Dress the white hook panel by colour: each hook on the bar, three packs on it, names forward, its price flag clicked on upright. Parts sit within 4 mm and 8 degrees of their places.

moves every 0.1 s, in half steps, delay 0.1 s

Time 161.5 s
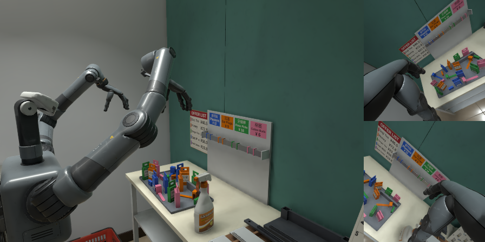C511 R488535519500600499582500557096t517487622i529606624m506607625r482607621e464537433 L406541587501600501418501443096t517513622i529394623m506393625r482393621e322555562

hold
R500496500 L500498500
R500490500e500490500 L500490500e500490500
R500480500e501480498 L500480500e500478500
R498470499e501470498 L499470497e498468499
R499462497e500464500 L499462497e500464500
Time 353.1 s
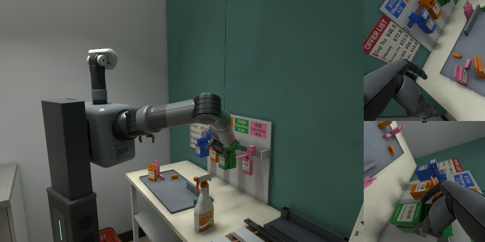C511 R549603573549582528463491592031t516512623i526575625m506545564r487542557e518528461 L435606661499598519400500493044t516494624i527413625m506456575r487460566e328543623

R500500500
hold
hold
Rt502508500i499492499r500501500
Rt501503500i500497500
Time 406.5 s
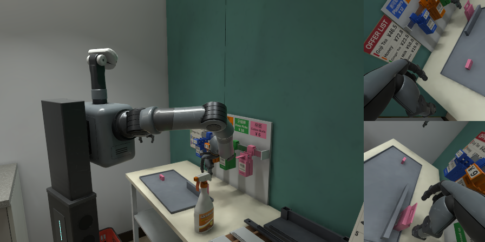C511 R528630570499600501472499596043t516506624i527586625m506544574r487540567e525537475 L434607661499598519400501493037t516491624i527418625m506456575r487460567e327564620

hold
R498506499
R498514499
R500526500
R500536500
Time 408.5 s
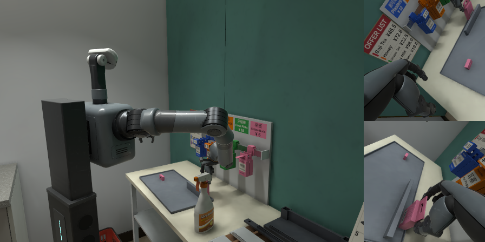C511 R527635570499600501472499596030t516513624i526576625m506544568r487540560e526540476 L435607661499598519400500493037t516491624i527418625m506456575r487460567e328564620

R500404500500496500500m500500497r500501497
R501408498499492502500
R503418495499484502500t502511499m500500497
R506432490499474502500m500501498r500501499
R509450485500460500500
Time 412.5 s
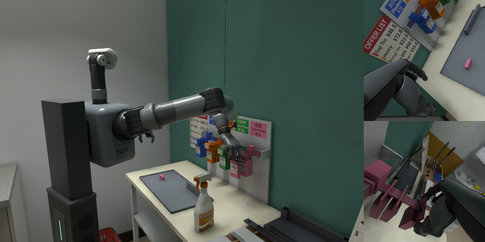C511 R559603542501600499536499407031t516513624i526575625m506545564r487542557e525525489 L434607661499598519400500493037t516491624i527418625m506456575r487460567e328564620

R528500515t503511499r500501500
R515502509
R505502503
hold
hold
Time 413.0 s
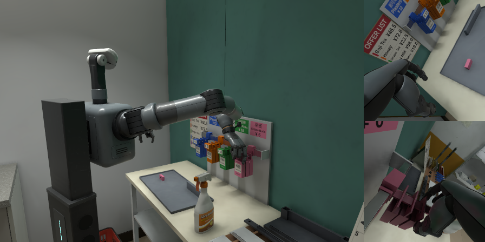C511 R563603545501600500535499406031t517513624i526575625m506545564r486543557e526526492 L435607661499598519400500493037t516491624i527418625m506456575r487460567e328564620

hold
Rt501508499i499492498
Rt501503500i500497500
Rt500499500i500501500
Rt500499500i500501500
Rt500498500i500502500
Rt500498500i500502500
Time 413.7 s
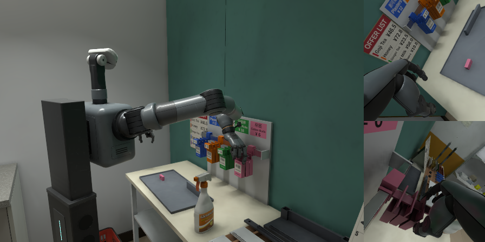C511 R563603545501600500535499406034t517511624i526577625m506545564r486543557e526526492 L435607661499598519400500493037t516491624i527418625m506456575r487460567e328564620

Rt500495500i500507500m500500502r500499501
R495494497t500494500i501508500m500499505r500499505
R486484492t500497500m500500506r500498506e496486491
R473470486m500500506r500498506
R461460483500504500500t500502500i500499500m500500507r500499506
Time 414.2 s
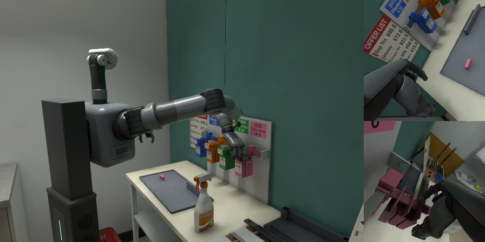C511 R561601544501600500536499407043t516506624i527586625m506544569r487541562e525523489 L435607661499598519400500493037t516491624i527418625m506456575r487460567e328564620

R448464494500516500500m500499505r500500504
R438478509499530502500t501506500i500495500m500500501r500500501
R427496531499546502500t500502500i500497500m500500501r500500501
R419512549499558502500t500501500i500498500m500501500r500499500
R412522559499566502500t500499500m500500501r500500501e502510569
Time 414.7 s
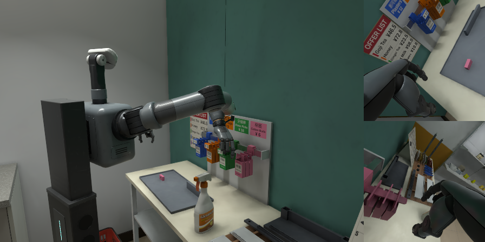C511 R545595546501600499510499400037t517510624i527582625m506544575r487540567e525523493 L435607661499598519400500493037t516491624i527418625m506456575r487460567e328564620

R409524561499572502500t500501500i500498500r500501500e499508567
R407524560500574500500t500505500i499494499m500499498r500501498e500518558
R407526560502574501500t500501500i500501500m500499500r500500499
R410528562501572503500t500499500r500499500
R414530564501572503500m500500501
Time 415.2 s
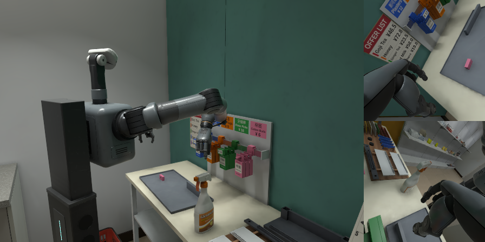C511 R521601562501600498447499415034t517512624i527580625m506543574r487540566e525529508 L434607661499598519400500493037t516491624i527418625m506456575r487460567e328564620

R417532567502574501500r500500501
R418532569502574501500
R422534570503574502500
R426536572503574502500
R429540574503574502500
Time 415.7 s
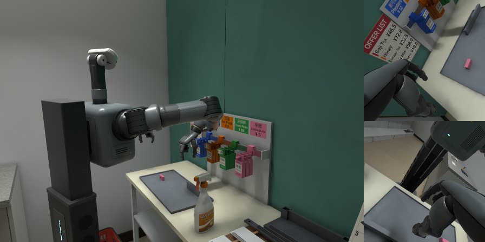C511 R499610580499600497406498467037t517510624i527583625m506543575r487540567e525536513 L434607661499598519400500493037t516491624i527418625m506456575r487460567e328564620

R433542576502574501500
R436542578503574499500
R437544581504572500500
R440544583504572500500
R443546582504574500500
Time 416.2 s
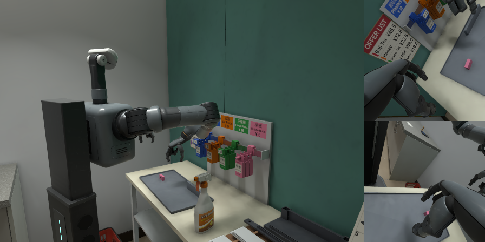C511 R481621601498600498406499533037t517510624i527583625m506543575r487540567e523542520 L435607661499598519400500493037t516491624i527418625m506456575r487460567e328564620

R443546582503574499500
R442546579503572499500
R444548576504568498500
R451554569504560498500
R469564551505544499500
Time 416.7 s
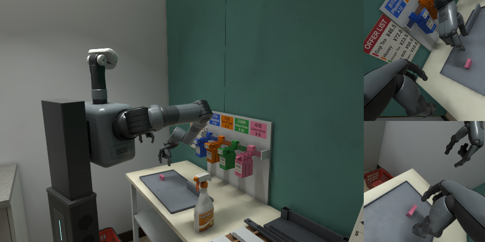C511 R466634621499600499445500584037t517510624i527583625m506543575r487540567e511538540 L435607661499598519400500493037t516491624i527418625m506456575r487460567e328564620

R484572530504526498500
R494564513503512499500
R501548503503504499500
R501528498
hold
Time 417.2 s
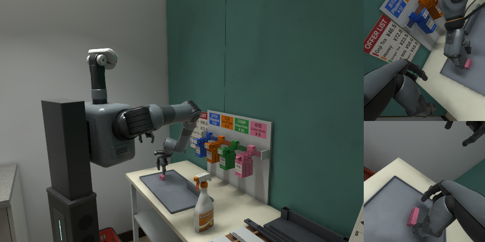C511 R463649627499600500461499592037t517510624i527583625m506543575r487540567e505545547 L435607661499598519400500493037t516491624i527418625m506456575r487460567e328564620

hold
hold
R502506501
R502516501
R500530500
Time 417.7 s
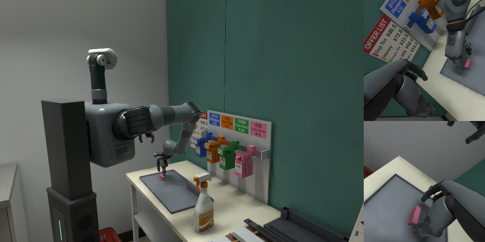C511 R463651627499600501461499592037t517510624i527583625m506543575r487540567e505546547 L435607661499598519400500493037t516491624i527418625m506456575r487460567e328564620

R502538501t500502500i500498500
R502532501t500508500i499492500
R502520501500502500500t500511500i499489500
R500510500t500510500i499488500
Rt500509500i499494500
